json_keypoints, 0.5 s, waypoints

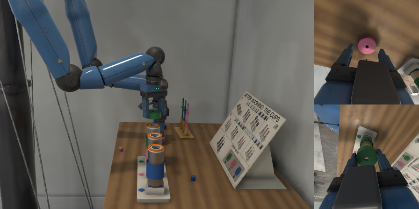R 478 16 216, 0 0 -100, 73 68 0, 59. L 463 254 55, 0 0 -100, 39 -92 0, 77. Base. Camera 690 -1169 586, -16 95 -27, 98 17 3
{"right": {"points": [478.2, 15.5, 335.6, 449.4, -11.3, 215.6, 506.7, 42.4, 215.6]}, "left": {"points": [463.3, 254.1, 174.6, 482.0, 209.7, 54.5, 444.4, 298.9, 54.7]}, "base": [0.0, 0.0, 0.000]}

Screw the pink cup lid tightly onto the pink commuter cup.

{"right": {"points": [483.5, 6.0, 323.8, 459.9, -18.6, 203.8, 506.9, 31.0, 203.8]}, "left": {"points": [463.2, 254.8, 174.6, 481.3, 209.8, 54.6, 444.9, 299.5, 54.5]}, "base": [-0.5, 0.0, 0.000]}
